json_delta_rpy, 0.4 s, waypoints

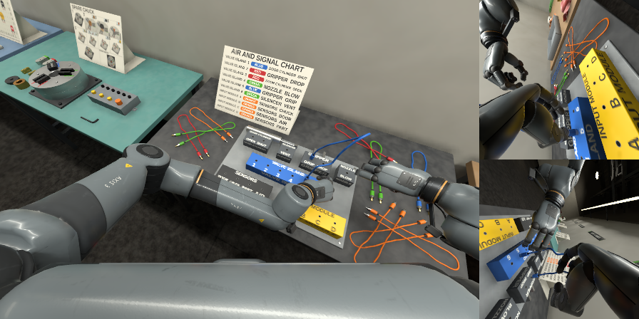R 395 -385 212, 66 4 -75, 29 91 30, 7, tips 17 30 108, 25 63 109, 6 44 75, -13 40 67. L 386 -248 123, 62 -8 -78, 2 100 -9, 25, tips 16 -26 123, 25 -67 125, 6 -67 124, -15 -69 121. Base. Head 0 57. Camera 120 -1 714, 54 0 -84, 0 -100 0

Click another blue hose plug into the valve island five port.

{"right": {"position": {"x": 40.8, "y": -39.8, "z": -9.2}, "rotation": {"roll": -0.7, "pitch": 12.1, "yaw": 0.3}, "thumb": {"thumb_x": 0.0, "thumb_y": 0.4, "thumb_z": -0.7}, "index": {"index_x": 0.0, "index_y": 0.1, "index_z": 0.0}, "middle": {"middle_x": 0.0, "middle_y": 0.0, "middle_z": 0.1}, "ring": {"ring_x": -0.2, "ring_y": 0.0, "ring_z": 0.1}}, "left": {"position": {"x": -8.9, "y": 6.6, "z": 23.3}, "rotation": {"roll": -0.1, "pitch": 0.8, "yaw": 1.4}, "thumb": {"thumb_x": -0.7, "thumb_y": 0.4, "thumb_z": -0.1}, "index": {"index_x": -0.3, "index_y": 0.0, "index_z": 0.0}, "ring": {"ring_x": -0.3, "ring_y": 2.1, "ring_z": 0.0}}}
